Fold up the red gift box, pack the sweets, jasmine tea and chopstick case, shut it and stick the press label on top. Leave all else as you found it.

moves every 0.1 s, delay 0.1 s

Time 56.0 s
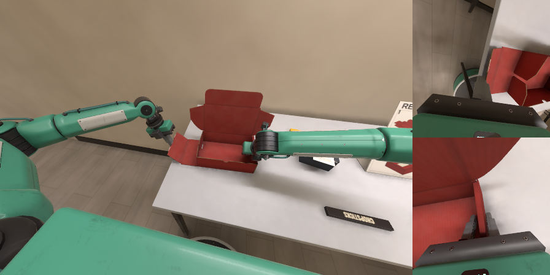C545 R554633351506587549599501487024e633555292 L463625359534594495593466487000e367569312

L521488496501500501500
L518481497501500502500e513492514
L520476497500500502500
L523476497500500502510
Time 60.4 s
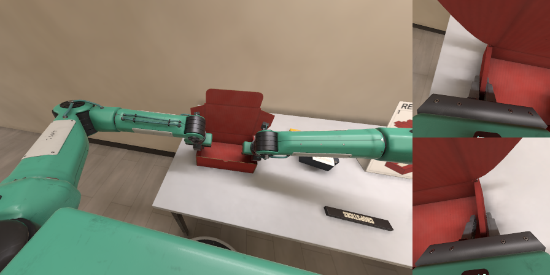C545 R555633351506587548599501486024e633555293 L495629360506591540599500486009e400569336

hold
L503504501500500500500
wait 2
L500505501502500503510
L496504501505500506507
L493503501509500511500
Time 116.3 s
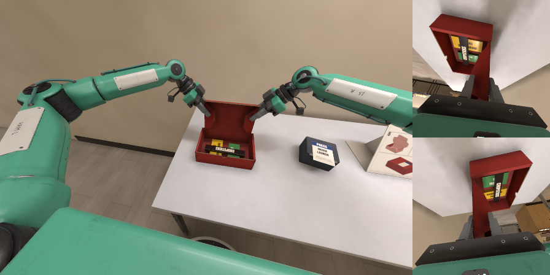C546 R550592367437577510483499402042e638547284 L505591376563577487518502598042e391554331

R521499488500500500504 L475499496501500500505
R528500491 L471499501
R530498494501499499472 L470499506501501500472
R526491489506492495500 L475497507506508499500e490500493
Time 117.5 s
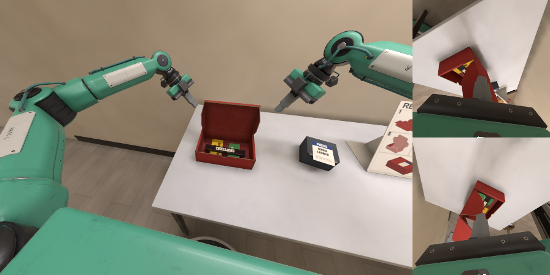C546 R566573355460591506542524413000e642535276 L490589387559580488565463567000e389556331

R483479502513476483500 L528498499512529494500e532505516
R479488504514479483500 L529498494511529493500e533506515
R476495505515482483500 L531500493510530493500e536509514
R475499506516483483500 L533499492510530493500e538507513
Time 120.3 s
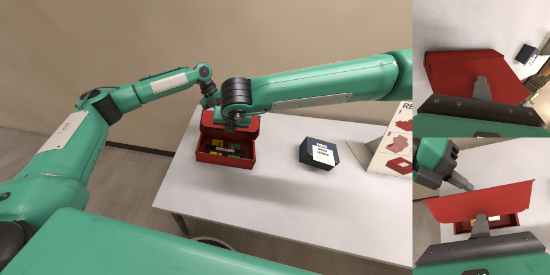C546 R523591347509586550598500482000e606520301 L522600371546583468584448485000e416563342

R498532484 L501526500504500512500
R499530491 L501519500504499507500
R500527496 L500512496504499503500
R500523500 L499509495503499500500
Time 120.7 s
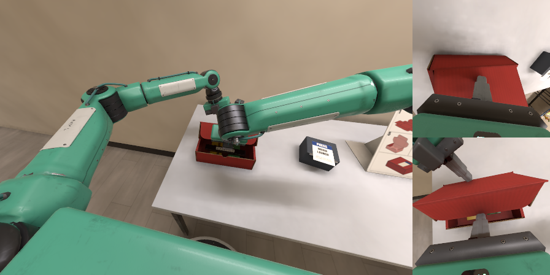C546 R522603340509586550598500482000e605526304 L523608371533591474591462483000e421561343

R500520501 L499509495502499500500
R500517500 L499509496502499500500
R500514498 L499508497502499500500
R500508498 L500507498
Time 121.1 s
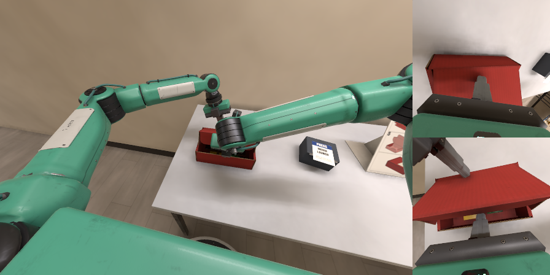C546 R522613340509586549598500482000e603532307 L522610370534592478591462483000e419562343

hold
L500504500501500500500
hold
L500504500
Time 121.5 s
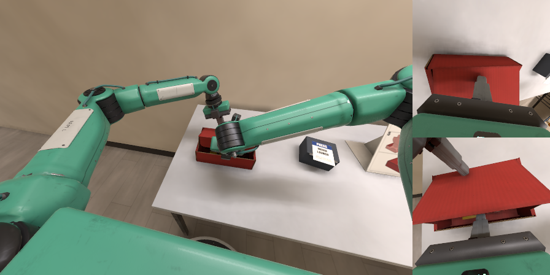C546 R522614340509586549598500482000e603533308 L522611370534592479591462483000e419562343

R500498498 L499507497504498500500
R499497494 L498509494507497499500
R498494485 L498510493509497498500
R496490476e495489499 L498510494509497498500
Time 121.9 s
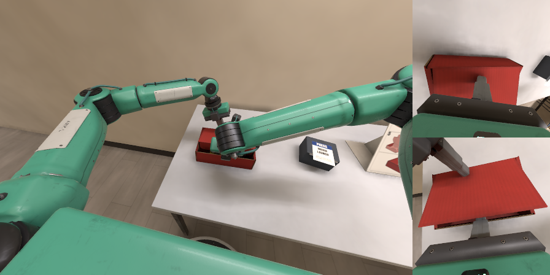C546 R522614338509587549598500482000e603533307 L522612369536592486591462483000e416562342

R495486471e493487499 L499510496508496499500
R494484471 L499509497507497499500
R497490481 L500507498
R500496493 L499504498501499500500
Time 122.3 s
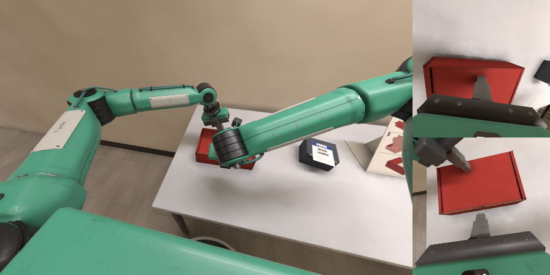C546 R520609327509586550598500482000e601528307 L522616368538592498591462482000e412562341

L498488498500500502500
Re501502500 L495469496499500505500e503480501
L490457494499501509500e505469501
L485462491498501512500
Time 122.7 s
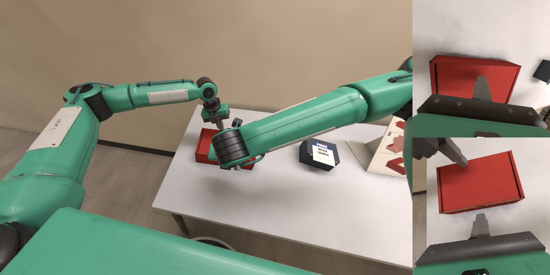C546 R520609326509586549598500482000e601528306 L520608367534594498592466483000e412558340

R500499498 L489477494498501510500
hold
L499499499
hold
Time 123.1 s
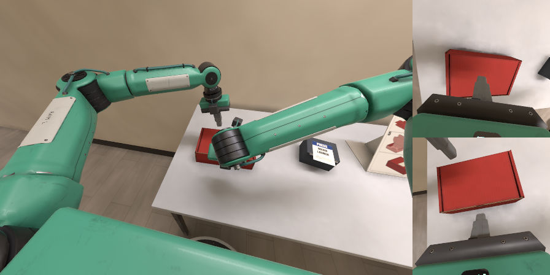C546 R519608326509586550598500482000e601527306 L516600365524597495595476482000e414549341

R503499500500502500510 L502499498501500501500
R519499508503509505507 L511499499502500506500
R538498517506516509505 L519498500503500513500
R550498521507520512500 L526497501503499516500
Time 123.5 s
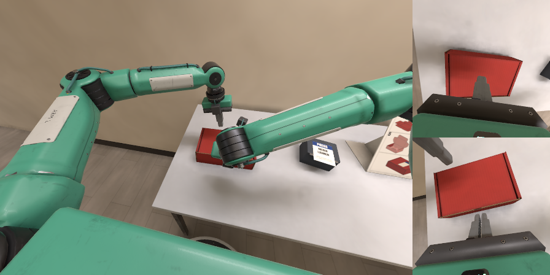C546 R525608329510585551596505474005e605528305 L519600365518598497597481482000e418548341

R551498521507521513503 L525497500503499516500
R548498521507521512500e545513472 L514498500502499510500
R547497521508521512504e542512470
R547496520508521512500
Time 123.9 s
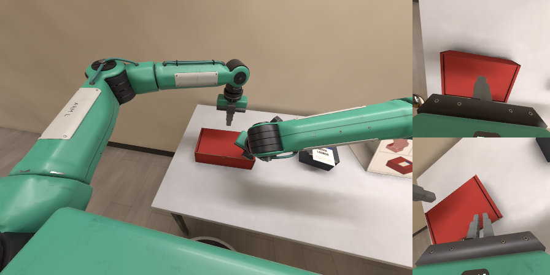C546 R544608338511582556582525449013e623534295 L526599366500600500599500483000e434543344

R548498518507522512503
R551498513507522512500
R552497507508522513504
R552497499508523513500e533515458
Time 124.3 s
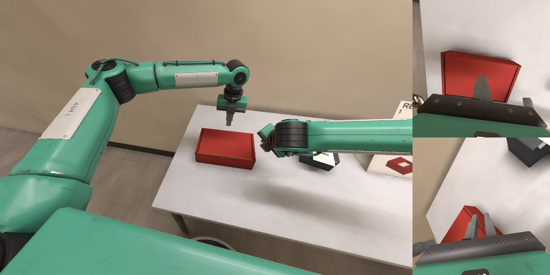C546 R568607345515577562553547429020e643542276 L526599366500600500599500483000e435543343

R551497492508523513503e529513456
R550497485508522512500e528514452
R549497480508521512503e526514448
R548497478507521512500
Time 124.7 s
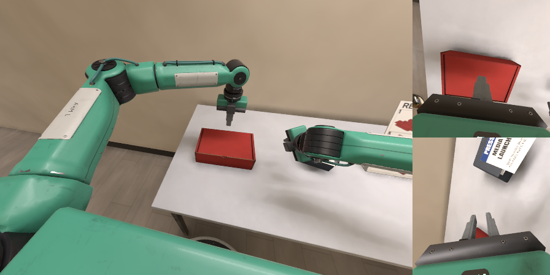C546 R590606340521574565518562424026e655548256 L526599366500600500599500483000e435543344

R548498477507521512503
R548498477507521511500
R546499477507521511500
R541507480506519510500
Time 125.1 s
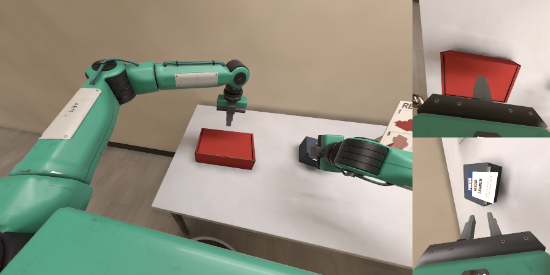C546 R607606332527571565489569429029e661552238 L526599366500600500599500483000e435543344

R534514484505515508500
R519512490503509505500
R506505496501503502503
hold
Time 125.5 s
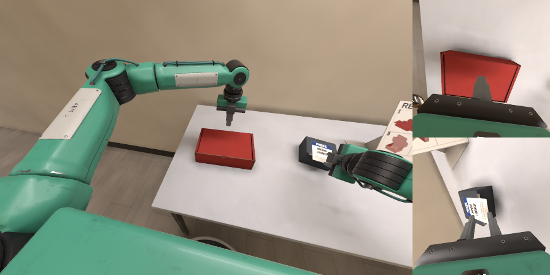C546 R619610326531571564469571437029e663557223 L526599366500600500599500483000e434543344

hold
hold
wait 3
R498498500
hold
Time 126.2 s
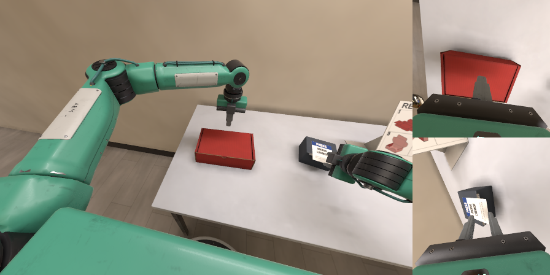C546 R619611327531571564469571436032e663557222 L526599366500600500599500483000e435543344

hold
hold
R500507502
R502516504
R503518508
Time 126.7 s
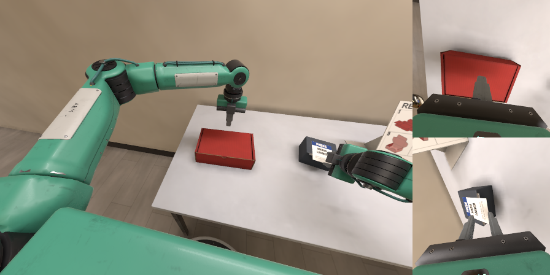C546 R619613327531571564469571436032e663558224 L526599366500600500599500483000e435543344

R504514510 L499499499
R503507508
R502501504e500497506 Le501501500
R500494501
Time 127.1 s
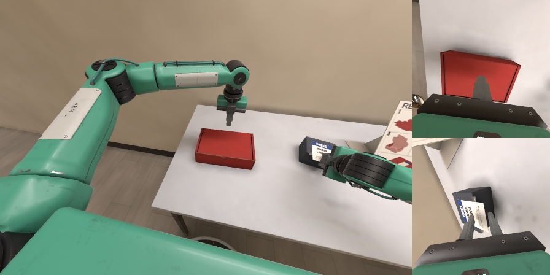C546 R621618331531571564469571436032e663558226 L526599366500600500599500483000e435543344

R499489500
R499488500
R500489500
R500492501
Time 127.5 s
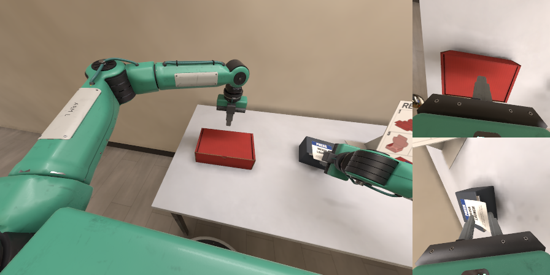C546 R621614331531571564469571436032e663557226 L526599366500600500599500483000e435543344

R500495501500500500490
R499500500
R499503499500500500486
R498505497
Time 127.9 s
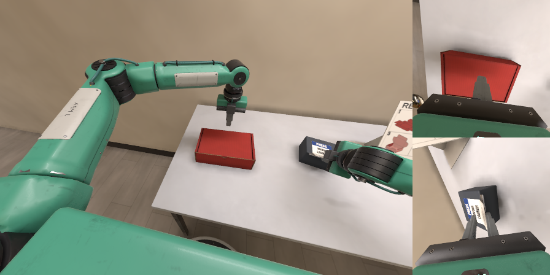C546 R622613332531571564469571436012e663557226 L526599366500600500599500483000e435543344

R497503495500500499495
hold
R496502495
hold
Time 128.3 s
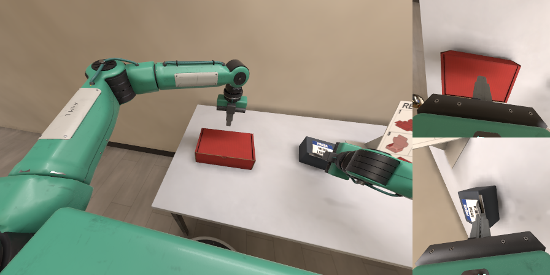C546 R621614331532569565470572438000e663557226 L526599366500600500599500483000e435543344

hold
R498502497
hold
hold
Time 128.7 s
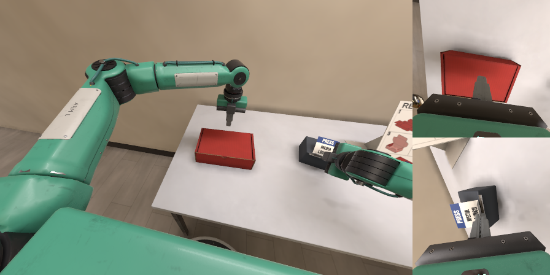C546 R621614331532569565470572438000e663557226 L526599366500600500599500483000e435543344

R499498498
R499493500
R501488503499500501500
R502482506
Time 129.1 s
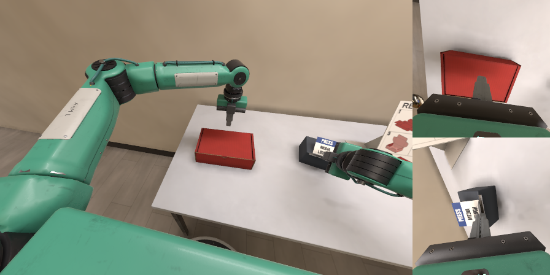C546 R621612332531570564470571437000e663556226 L526599366500600500599500483000e435543344

R505471512
R507458518
R503451518501499500500e497484512
R493451514502499499500
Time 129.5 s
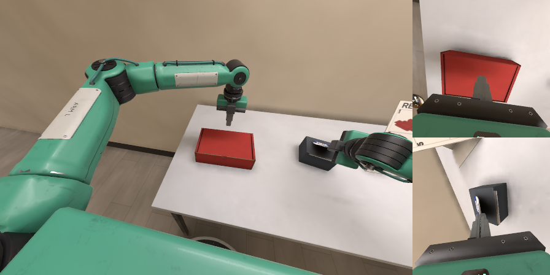C546 R624599337531571564469571437000e662552228 L526599366500600500599500483000e435543344

R475459509504498498500
R459469505505497498500
R451473504506496498500
R450475504507496498500
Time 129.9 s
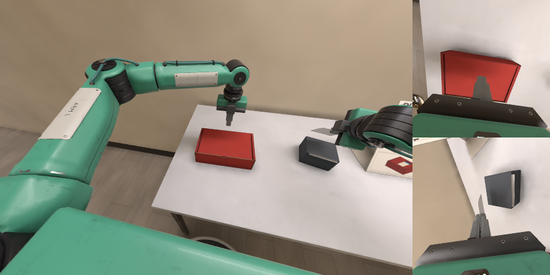C546 R612584341530566569473575440000e660547238 L526599366500600500599500483000e435543344

R450476503507497498500e487481539
R449476503507497498500
R448477503507496497500
R448481504507496498500
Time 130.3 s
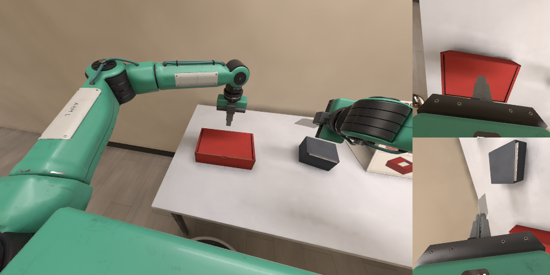C546 R592574343528558576478581446000e655539255 L526599366500600500599500483000e435543344

R447488504507496498500e473485548
R446497504507496498500e470488550
R446508503507496497500e467495552
R449517503507496498500e464504551
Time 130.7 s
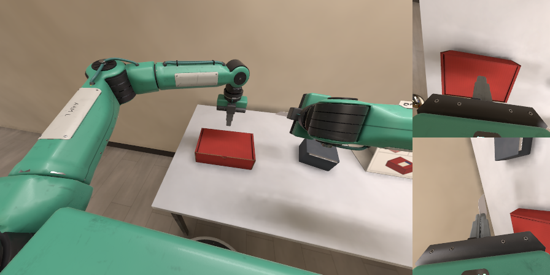C546 R570570345526549583484587454000e643534275 L526599366500600500599500483000e435543344

R452524503507496498500e462511549
R454528502507496498500e462515546 L499499499
R455529502507496498500e459515543
R455529502506496498500e450502540
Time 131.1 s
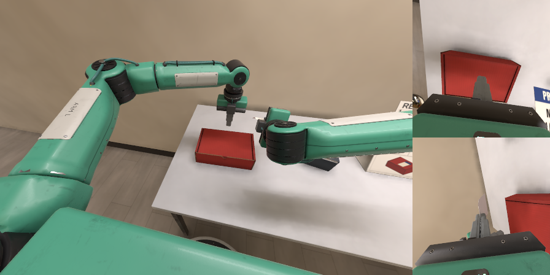C546 R551581346522540589489592462000e626539294 L526599366500600500599500483000e435543343

R454529502506496498500e440485537
R454529502506497498500e432480535
R455529502506497498500e426481530
R458527502506497498500e428484524
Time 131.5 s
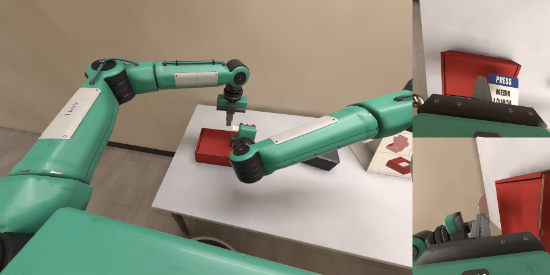C546 R534592347519532593493595469000e606534306 L526599366500600500599500483000e435543343

R473517501504497499500e452491512
R490505500
hold
hold
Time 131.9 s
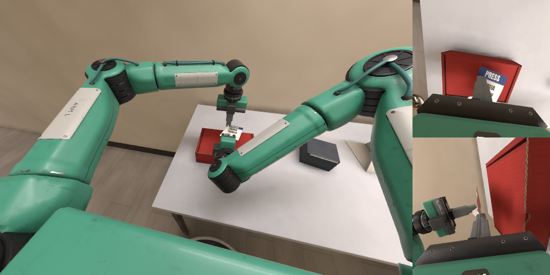C546 R523599348517525595495597475000e586530312 L526599366500600500599500483000e435543343

hold
hold
R500500499
R501500499
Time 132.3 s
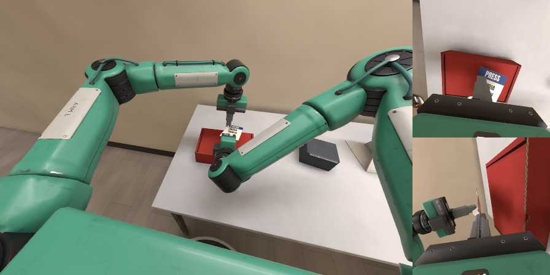C546 R523599348516526595495597475000e586530312 L526599366500600500599500483000e435543343

hold
hold
hold
L495497501
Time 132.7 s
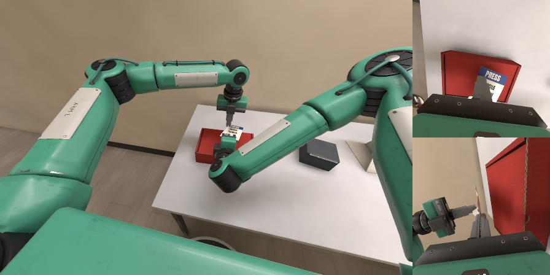C546 R523599348516526595495597475000e587530312 L526599366500600500599500483000e435543343

L489494504
L484489506
L483485506
L485482504
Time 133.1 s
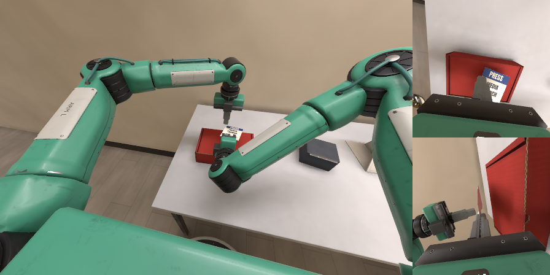C546 R523599348516526595495597475000e587530312 L521596368501600500599499483000e430541343

L489483502
L495489501e497492498
Le503496500
L500499499
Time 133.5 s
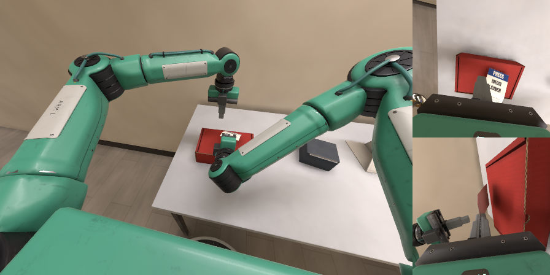C546 R523599348516526595495597475000e587530312 L518591369501600500599499483000e428539342

hold
R500500499500499500500 L501501498
R497503499499494502500 L508510495
R495507498497488504500 L516521492
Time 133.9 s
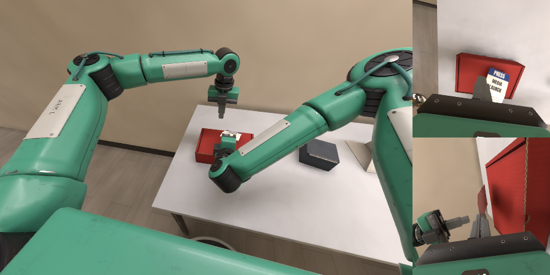C546 R523600348515526595496597474000e588530312 L518592369501600500599499483000e429540342

R494509498496484505500e516489491 L520527491500500501500
R493509498497484505500e484455488 L519527492
R495510496498489504500e458447489 L513526493
R498512496e455465494 L503526496
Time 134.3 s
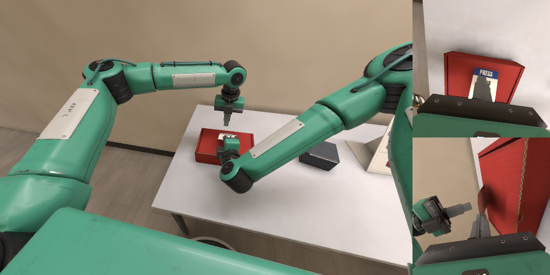C546 R520604348493530595495595469000e582516308 L525603366499600500599501483000e434545344

R500515496499500500500e467489500 L499526499
R500513498e474497502 L500524500
R501510498e482499502 L501518499
R500506499e488499501 L501513498
